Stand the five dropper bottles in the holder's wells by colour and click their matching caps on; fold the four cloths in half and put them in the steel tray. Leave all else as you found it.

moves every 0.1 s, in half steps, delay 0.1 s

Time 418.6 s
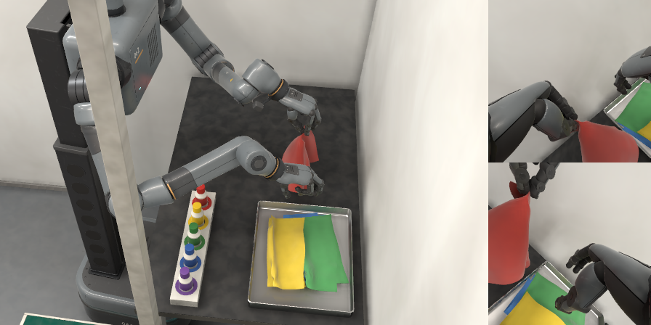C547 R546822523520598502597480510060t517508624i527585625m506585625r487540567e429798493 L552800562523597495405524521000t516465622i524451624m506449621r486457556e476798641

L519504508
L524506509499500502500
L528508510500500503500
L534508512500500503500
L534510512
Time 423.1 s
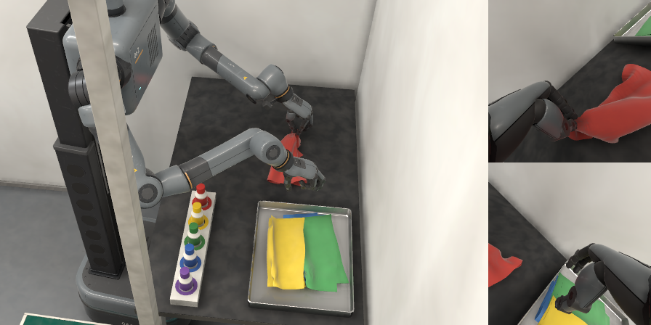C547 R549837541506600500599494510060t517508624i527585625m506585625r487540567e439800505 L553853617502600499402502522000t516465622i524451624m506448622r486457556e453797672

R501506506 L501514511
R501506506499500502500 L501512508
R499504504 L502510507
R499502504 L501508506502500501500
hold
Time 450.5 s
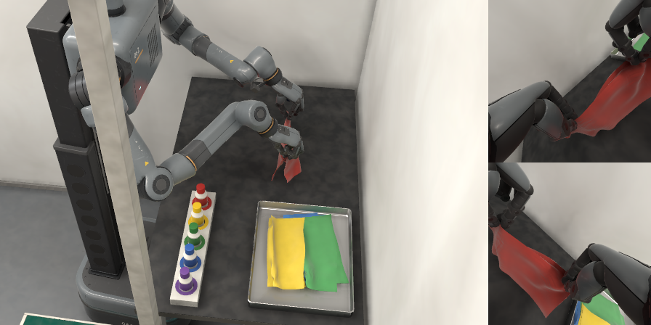C547 R540832568506600500600494506000t515541620i523546623m506555621r486543557e445798507 L544832613505600498402505522000t516465622i524451624m506448622r486457556e449796677

R508474468500496497500 L504474473501500496500
R508478468500498497500 L505478471499500494500
R507482469500498497500 L506482474
R504484473500498497500 L504486475500500497500
R503488474 L505488478
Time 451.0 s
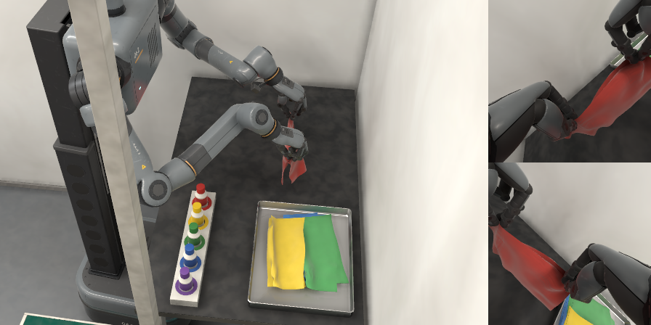C547 R542826560509600501599491509000t515541620i523546623m506555621r486543557e444796501 L545826606509600498403509522000t516465622i524451624m506448622r486457556e453797673

R503490477500498497500 L504490483
R502492481 L504490485498500499500
R502492484 L502492488500500497500
R502492488501500498500 L500494490
R502494491 L501496493
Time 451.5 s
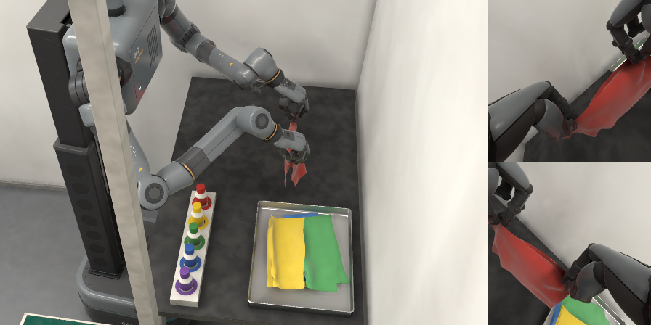C547 R542823555510599501599489510000t514541620i523546623m506555621r486543557e443795498 L546824601510599498403510521000t516465622i524451624m506448622r486457556e455798670

hold
hold
hold
hold
R500500497 L500500503
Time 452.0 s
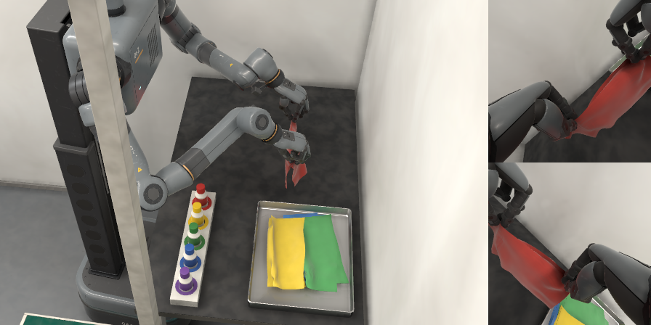C547 R542823555511599501599489510000t514541620i523546623m506555621r486543557e443795497 L546823601510599498403510521000t516465622i524451624m506448622r486457556e455798670

hold
L500500503
R500500497 L499500504
R499500494 L501500506
hold
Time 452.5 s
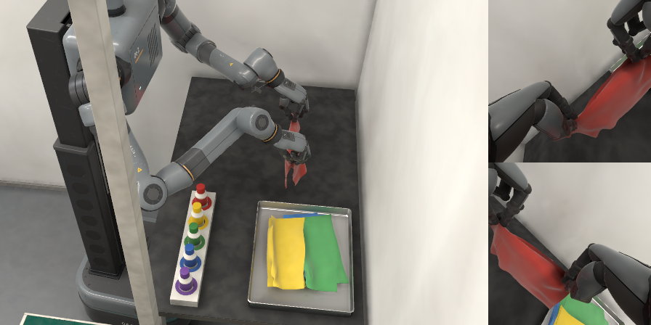C547 R542823554511599501599489510000t514541620i523546623m506555621r486543557e443795497 L546823601510599498403510521000t516465622i524451624m506448622r486457556e455798670

R499500502 L498500499t504475490
R500500503
hold
hold
Lm500506497
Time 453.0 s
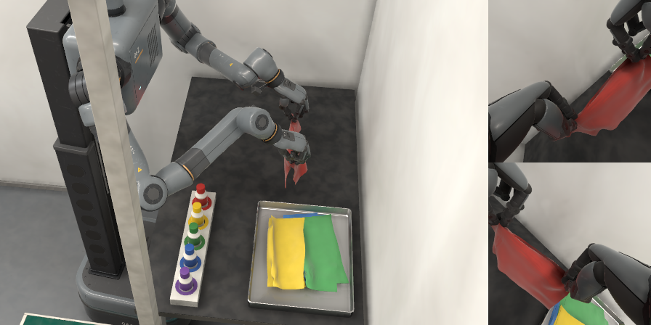C547 R542823554511599501599489510000t514541620i523546623m506555621r486543557e443795497 L546823601510599498403510521000t516464623i524451624m506448622r486457556e455798670

hold
hold
hold
hold
hold
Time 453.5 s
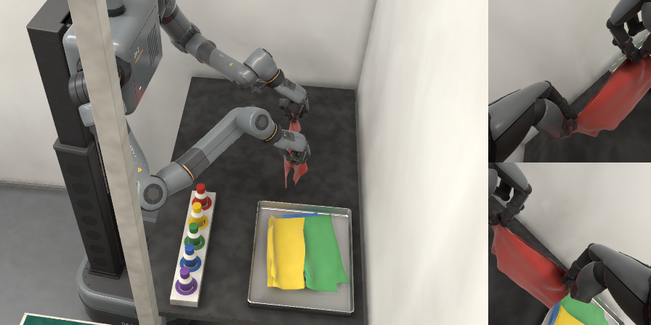C547 R542823555511599501599489510000t514541620i523546623m506555621r486543557e443795497 L546823601510599498403510521000t516465623i524451624m506448622r486457556e455798670

hold
hold
hold
hold
hold
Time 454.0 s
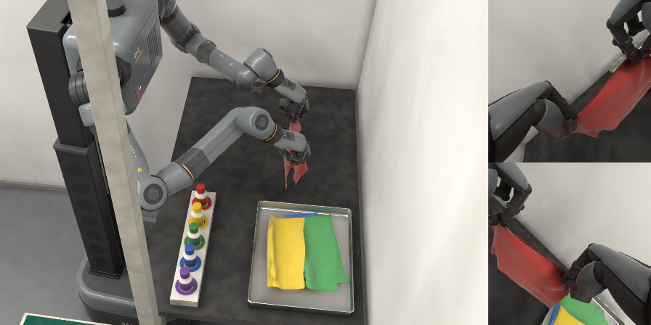C547 R542823555511599501599489510000t514541620i523546623m506555621r486543557e443795497 L546823601510599498403510521000t516465623i524451624m506448622r486457556e455798670

hold
hold
hold
hold
R501492496 L502498497498500499500
R502484494500500497500 L503498492500500497500
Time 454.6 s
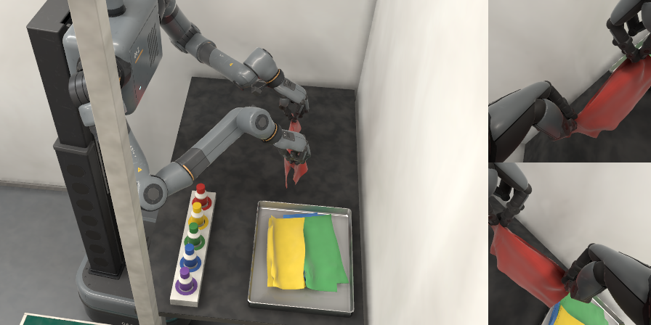C547 R543823554511599501599489510000t514541620i523546623m506555621r486543557e443795497 L546823601510599498403511521000t516465623i524451624m506448622r486457556e455798670

R505472491499500494500 L504500488501500496500
R506462489499500494500 L507500482499500494500
R508452486499500494500 L507498475498500493500
R510444485499500492500 L509500469499500492500
R510440485499500492500 L510498465499500492500
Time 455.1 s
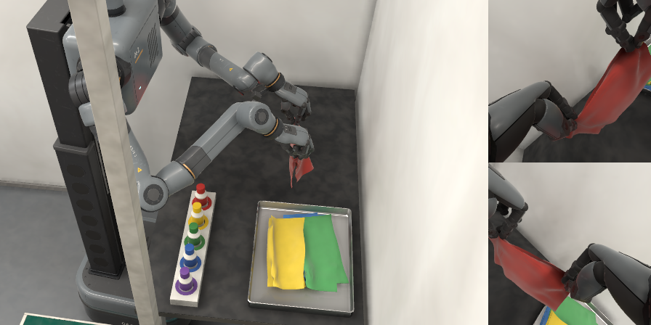C547 R545812551517599500598483510000t514541620i523546623m506555621r486543557e444793495 L548823595516599497404516521000t516465623i524451624m506449622r486457556e457800666

R511442483501500493500 L507496462499500492500
R510448485501500493500 L506496464501500493500
R507454488499500494500 L506498467499500494500
R506462489499500494500 L506498474499500494500
R506468492 L503498480
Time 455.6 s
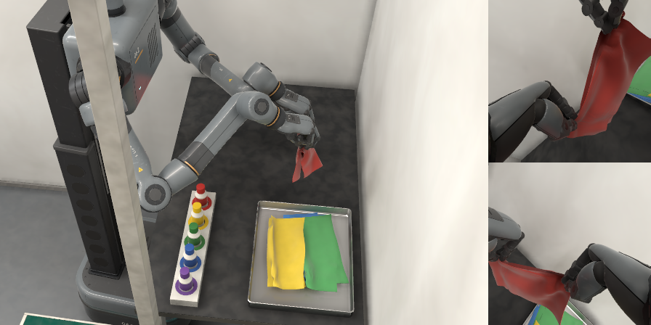C547 R547798547523597500597477510000t514541620i523546623m506555621r486543557e447790493 L551822585522597497405523521000t516465623i524451624m506449622r486457556e459801660

R504476495500500497500 L502500484500500497500
R501484496 L503500490
hold
R501496498
L499502502
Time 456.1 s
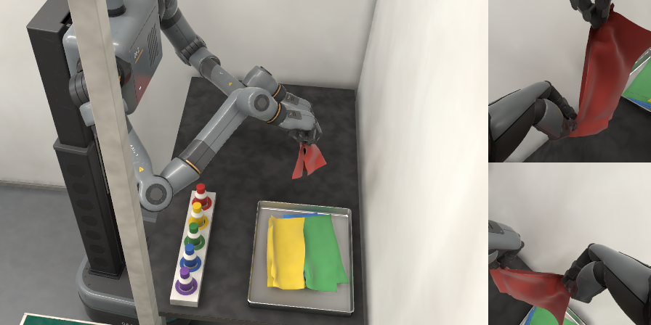C547 R548795546524597500597476510000t514541620i523546623m506556621r486543557e448789492 L551822583524597496405524521000t516465623i524451624m506449622r486457556e460802658

R500498500
hold
R501498493 L500502497501500498500
R501498483500500497500e493494487 L501502486
R503500464e485492478 L503502467501502498500
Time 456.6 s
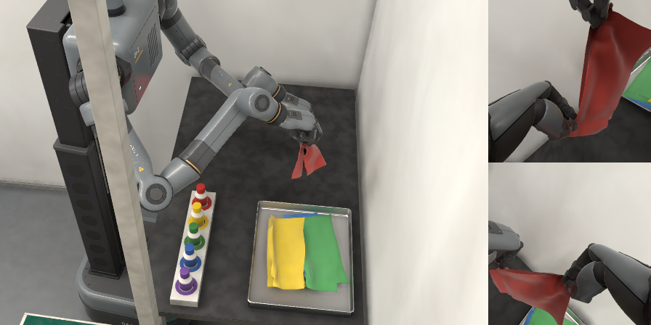C547 R548795545525597500596476510000t514541620i523546623m506556622r486543557e447789491 L551822581524597496405524521000t516465623i524451624m506449622r486457556e461802657

R506500444500502497500e477494471 L506502448500502497500
R509500425501502496500 L508502429501500496500
R510500411499500494500 L509502415501500496500
R510500403499500494500 L511500406499500494500e535494433
R509500402499500494500 L510500403499500494500e540488434
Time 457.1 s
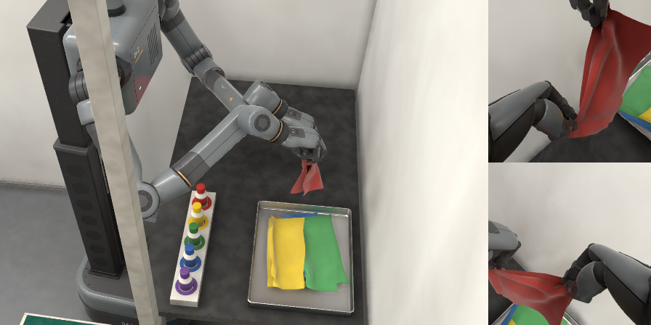C547 R551795524528596500595472510000t514541620i523546623m506554621r486543557e439786482 L553822562527596497406527521000t516465623i524451624m506449622r486457556e468802642

R511506406499500494500 L511498406499500494500e549476445
R514516406499500494500 L511498412499502494500e559464455
R512520428t503498503i500501500m500502504r500497510 L511498438499502494500e548468469
R506512467500500497500i500505501 L507498472e523484487
Rt503499503m500501503
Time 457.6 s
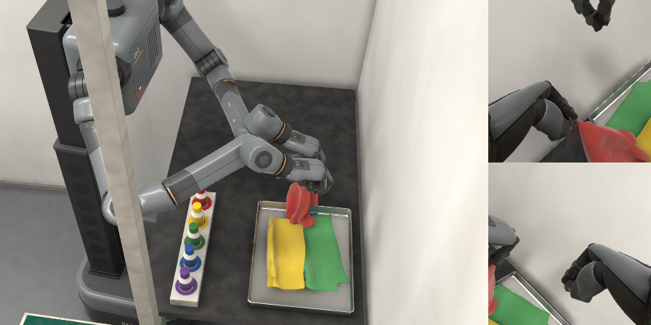C547 R553798504532595500594468510000t514540622i524548624m506554623r487541561e432783476 L556822543532595497408531522000t516465623i524451624m506449622r486457556e479795632

Rt502503501m500497501
Rt502504499i500498499m500498499
Rt502515495i499492497m500493497r500500498
Rt502513495r500500497
Rt501504499i500497499m500499500r500500497
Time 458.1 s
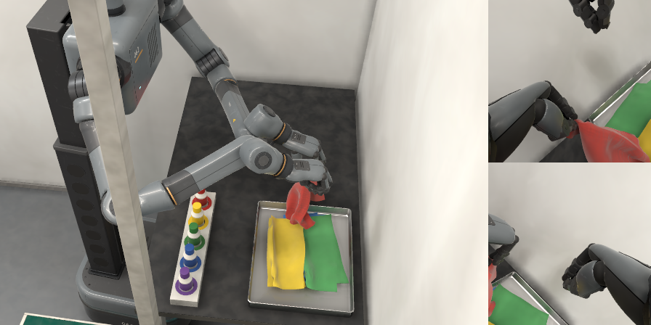C547 R553798504533594499594467510000t516543623i524551625m506551623r487540565e432783476 L556822543532595496408532522000t516465623i524451624m506449622r486457556e479795632

Rt501501499i500498499m500501500r500500497
Rm500501500r500500497
Rt501501499
Rr500501499
hold
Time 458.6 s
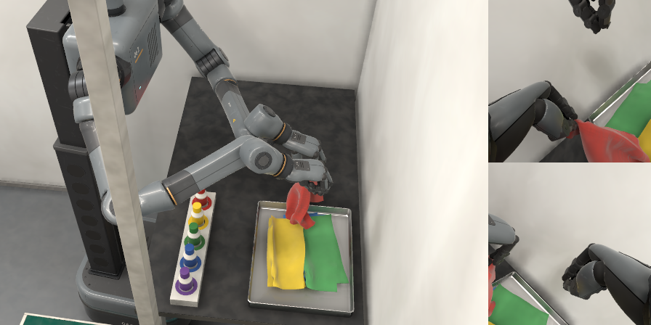C547 R553798504533594499594467510000t516541623i524551624m506552623r487540561e432783476 L556822543532595496408532522000t516465623i524451624m506449622r486457556e479795632

hold
hold
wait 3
Rt501502500m500501501 L500494500
R498500499t501494501i501507501m500508501r500500502 L499486502e512492507
R498500499500500503500t501481502i502517502m500516502r500499504 L499478502499500502500e515490510
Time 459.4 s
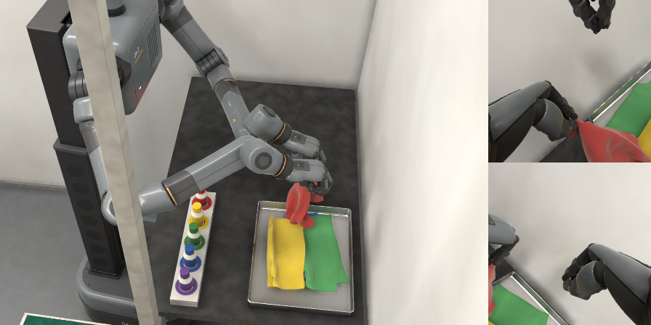C547 R553798504533594499594467510000t516540623i524551624m506553624r487541561e432783476 L556821543532595496408532522000t516465623i524451624m506449622r486457556e480794632

R498500499502500504500t501474501i502526501m500525501r500499505 L500474503500502503500
R500500497502500504500t500479500i502519500m500520500 L500464503500502503500
R498500496502500504500i501513498r500500502 L498456503498502503500
R497500498502500504500i501506499 L498452503498502503500
R497500498502500504500 L498448506499502504500
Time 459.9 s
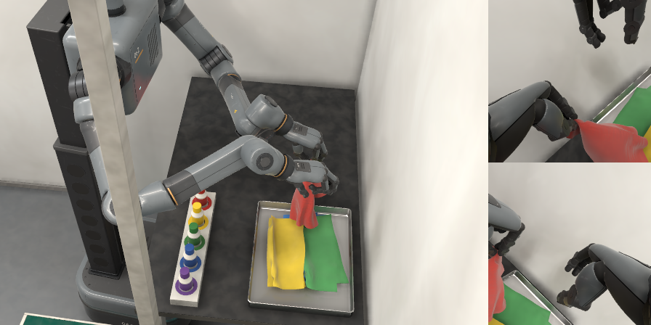C547 R553798503530595501595470510046t517515624i526576625m506578625r487540566e432782475 L556813544529595495407530523000t516465623i524451624m506449622r486457556e482793633

R496502499502500504500m500501500 L495448509499502504500
R493506502502500507500 L493452515498504503500
R490512510502500507500 L488466528500508503500
R486514517501500506500 L483480540502512501500e497502546
R483518522498500506500 L479488545500514503500
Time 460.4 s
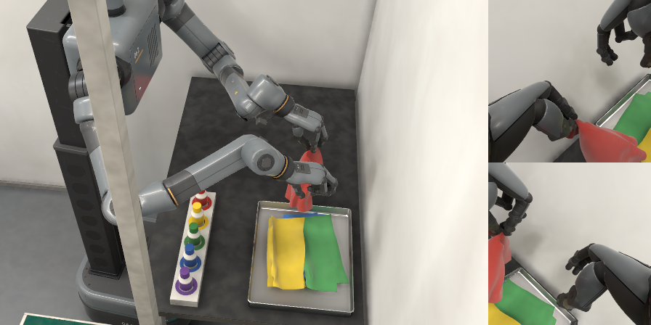C547 R551800504524597503597476509050t517514624i527580625m506580625r487540566e432782475 L554800548526596493408527528000t516465623i524451624m506449622r486457556e484792638

R483518522498500506500 L480490548500514503500
R485516519 L481494543500512503500
R486514514499500504500 L483494538502510501500
R487514513501500506500 L485496532502508501500
R490512513 L488498528500508503500
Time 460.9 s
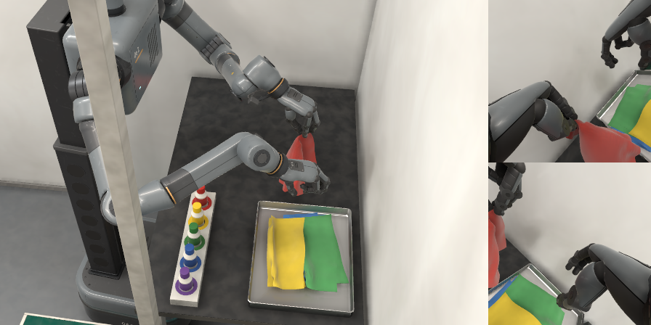C547 R546805510520598502598480509050t517514624i527580625m506580625r487540566e431783476 L549798560524597490411525538000t516465623i524451624m506449622r486457556e480793651

R491510511500500503500 L490496525500506503500
R493508509 L491496521502506501500
R495506506 L494498513
R496504505499500502500 L495500509500502500500
hold
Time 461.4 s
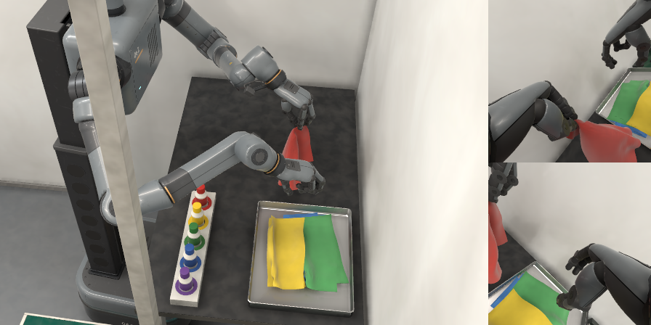C547 R544807512518598502598482509050t517514624i527580625m506580625r487540566e430784477 L546797566522597490413524543000t515465623i524451624m506449622r486457556e478793656

hold
L500498500
hold
hold
hold
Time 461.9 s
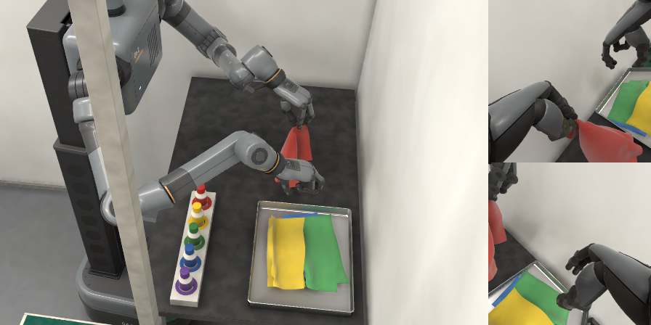C547 R544807512517598501598483509050t517514624i527580625m506580625r487540566e431784477 L546797566522597490413524543000t515465623i524451624m506449622r486457556e477793656

Le493506492
Le477522474
L500500500e464534459
Le460534450
Le458530446
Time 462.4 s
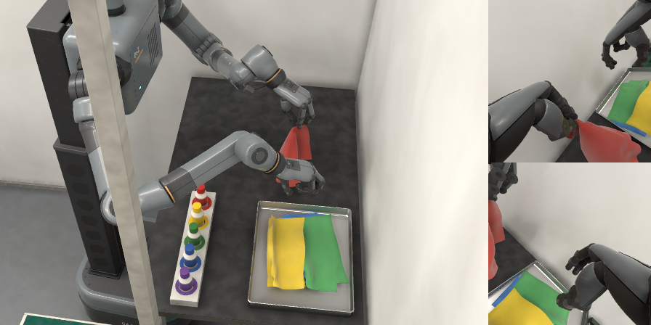C547 R544807512517598501598483509050t517514624i527580625m506580625r487540566e431784477 L546797566522597489413524543000t515465623i524451624m506449622r486457556e471799648

Le465524454
hold
L502500501
hold
hold
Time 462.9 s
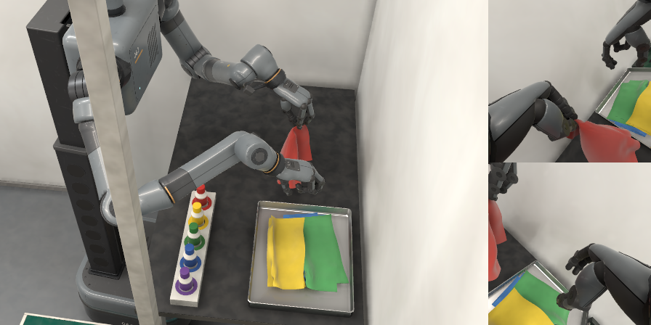C547 R544807512517598501598483509050t517514624i527580625m506580625r487540566e431784477 L546797566522597490413524543000t515465623i524451624m506449622r486457556e466802642

hold
R496502502 L498500503500502500500
R492504507 L494500508500506500500
R487506510500498503500 L491500511500510500500
R483508512 L490498515500512500500
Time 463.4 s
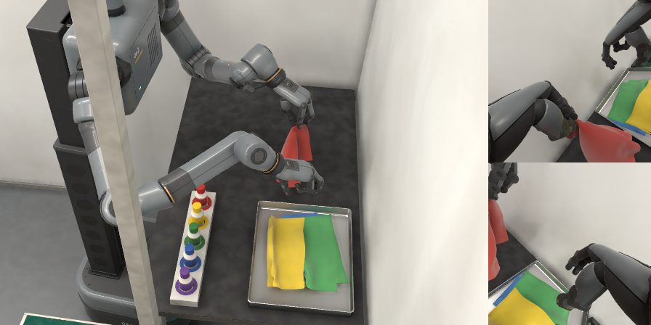C547 R543808513517599502598483510050t517514624i527580625m506580625r487540566e430785477 L545797567521597489414524546000t515465623i524451624m506449622r486457556e466802645

R479510517500500503500 L488500521500514503500
R475512518499500504500 L485500522500516503500
R473514522499498504500 L483500525502520501500
R468516523501498506500 L482500529500522500500
R468516523501498506500 L482500529499520502500
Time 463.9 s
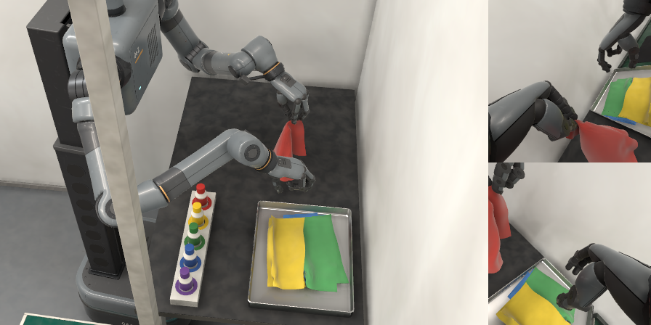C547 R537811518513599502598486511050t517514624i527580625m506580625r487540566e426787477 L542797573518597487423523559000t515464623i524451624m506449622r486457556e463802653

R473516522499498504500 L483500528500520503500
R474514520499498504500 L486502524502518501500
R476512517499498504500 L487502520502516501500
R479512514 L489500517502514501500
R482510513500500503500 L490498515502514501500
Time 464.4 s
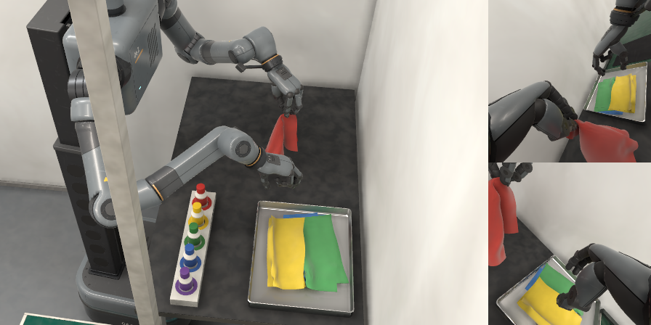C547 R529815524509600501599491513050t517514624i527580625m506580625r487540566e422788478 L537798580515598484434522572000t515464623i524451624m506449622r486457556e461800661

R486506512500500503500 L492500514500510500500
R488506508500498503500 L493500512500508500500
R489506507 L494500508500506503500
R493504505499500502500 L496502505500504503500
L498500503500502500500
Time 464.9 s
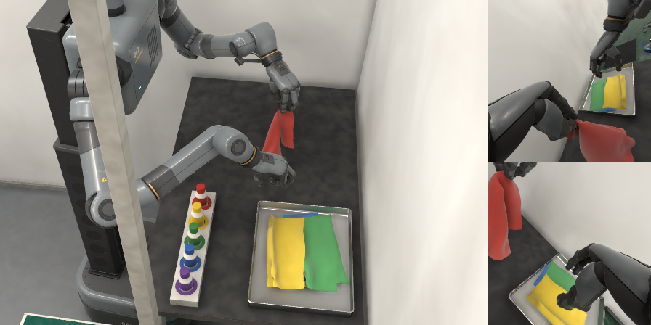C547 R525817526507600501599493513050t517514624i527580625m506580625r487540566e421789479 L535798583512598483440521577000t515464623i524451624m506449622r486457556e460799664

hold
hold
hold
hold
hold
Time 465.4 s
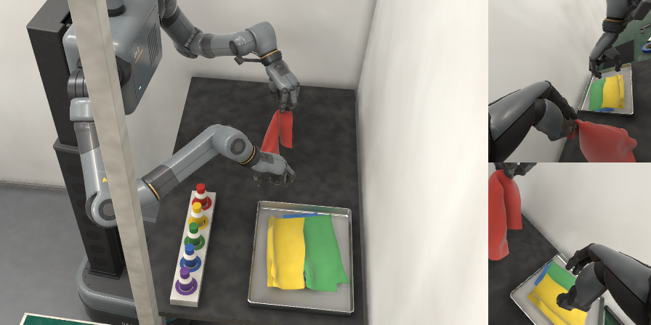C547 R525817527507600501599493513050t517514624i527580625m506580625r487540566e421789479 L535798583512598483440521577000t515464622i524451624m506449622r486457556e460799664

hold
hold
L500500500
hold
hold
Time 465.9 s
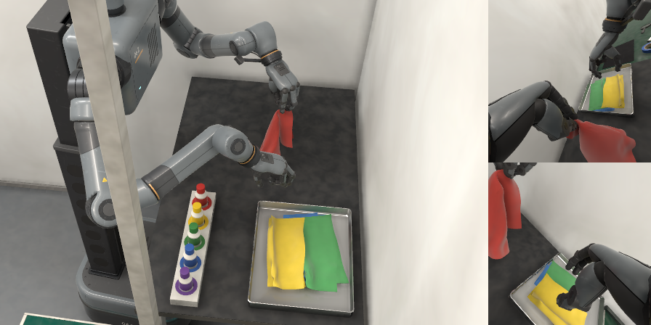C547 R525817527507600501599493513050t517514624i527580625m506580625r487540566e421789479 L535798583512598483440521577000t515464622i524451624m506449622r486457556e460799664

hold
hold
hold
hold
hold
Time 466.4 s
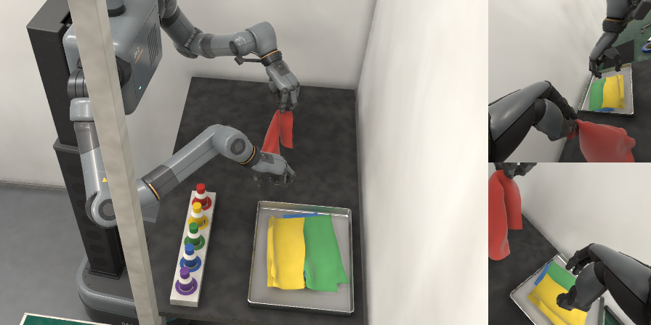C547 R525817527507600501599493513050t517514624i527580625m506580625r487540566e421789479 L535798583512598483440521577000t515464622i524451624m506449622r486457556e460799664

hold
hold
hold
L502504501
L502510501
L502518501
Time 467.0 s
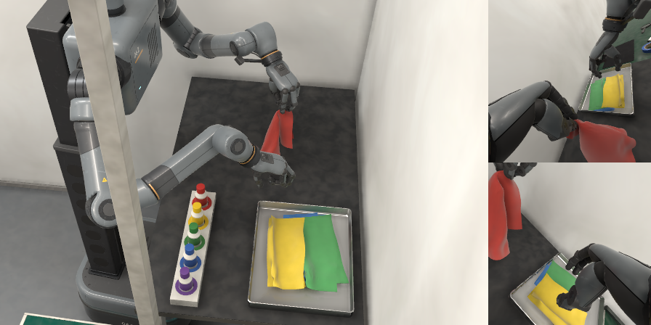C547 R525817527507600501599493513050t517514624i527580625m506580625r487540566e421789479 L535799583512598483440521577000t515464622i524451624m506449622r486457556e459799665

L502522501
L504526501
L507532501
L513536500501502498500
L518538499503502500500
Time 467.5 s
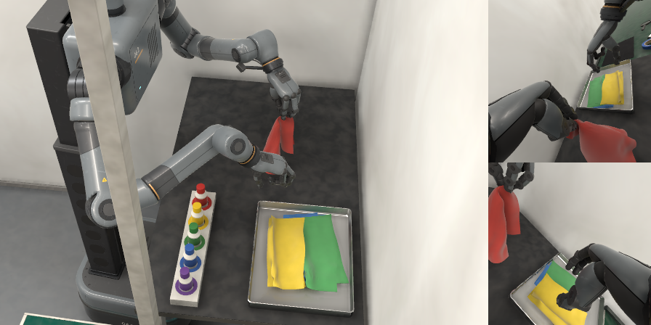C547 R525817527507600501599493513050t517514624i527580625m506580625r487540566e421789479 L537807583513598484441521578000t515464622i524451624m506449622r486457556e457800665

L523540500503502502500t505475490e505502491
L526540500502504501500
R499502502 L527540498502504501500
R496506505 L528540500
R494510508 L528538500502502501500
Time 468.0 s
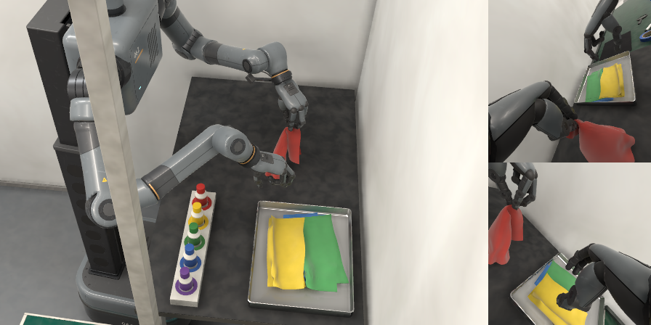C547 R525818527507600501599493513050t517514624i527580625m506580625r487540566e421789479 L544818583510598485443518580000t515464623i524451624m506449622r486457556e459800663

R493514509502500501500 L530536498502502501500
R491518511500500503500 L531536499502502501500
R487520513 L531536499503502500500
R486522514 L532536498502502501500
R488524516499500502500 L532534498502502501500
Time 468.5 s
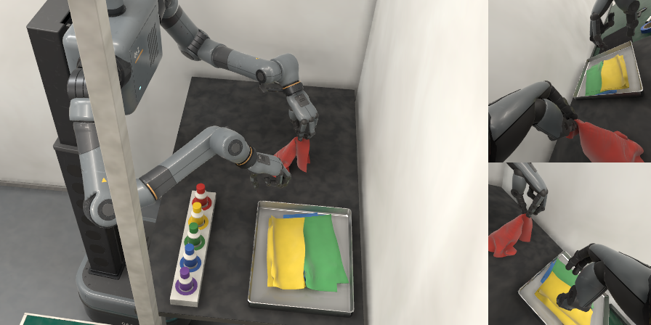C547 R522823530506600501599494513050t517514624i527580625m506580625r487540566e419791481 L553828583509599487444516581000t515464623i524451624m506448622r486457556e465799660

R488524516500500503500 L533534501
R488522516500500503500 L534534499
R488520516 L534536499502502501500
R485520516 L531534499
R486518514500500503500 L531534499503502500500
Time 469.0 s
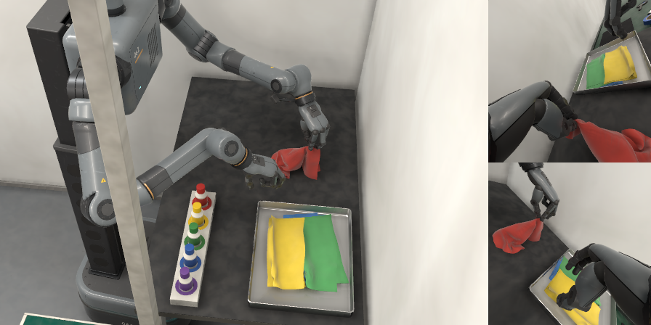C547 R518829535504600501599496513050t517514624i527580625m506580625r487540566e416793484 L562838583508599488445514583000t515464623i524451624m506448622r486457556e472797656

R488514516 L530536498
R488512516499500502500 L531536497502502501500
R488510516499500502500 L530536498
R488508516500500503500 L527532498
R487508513 L524530499503502500500
